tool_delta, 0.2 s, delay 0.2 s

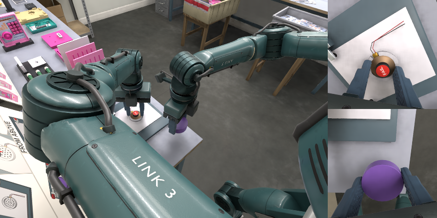R 61 460 333, 0 100 -1, 54 0 84, 58. L -82 491 400, 0 100 0, 100 0 0, 36. Base. Camera 1328, 3 76 65, 100 -4 0

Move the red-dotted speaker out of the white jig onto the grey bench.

R500500500500500500490 L500500502500500500464 B500500500
